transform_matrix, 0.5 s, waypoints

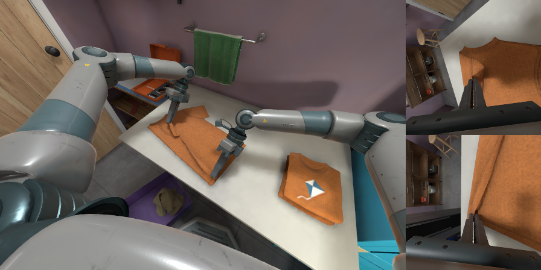R 368 50 31, -56 25 -79, 72 -32 -61, 4. L 570 355 60, -53 23 -81, 75 -32 -58, 3. Base. Head 18 50. Camera 130 25 569, 61 20 -77, 31 -95 0
right matrix: 0.404 0.722 -0.561 0.368 0.915 -0.318 0.249 0.050 0.002 -0.614 -0.789 0.031; gripper: 0.004
left matrix: 0.399 0.746 -0.533 0.570 0.917 -0.324 0.233 0.355 0.000 -0.582 -0.813 0.060; gripper: 0.003
base: 0.000 0.000 0.000
head: 0.312 0.874

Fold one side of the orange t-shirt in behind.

right matrix: 0.404 0.721 -0.563 0.368 0.915 -0.317 0.250 0.050 0.002 -0.616 -0.788 0.031; gripper: 0.003
left matrix: 0.406 0.722 -0.560 0.580 0.914 -0.319 0.251 0.351 0.002 -0.614 -0.789 0.034
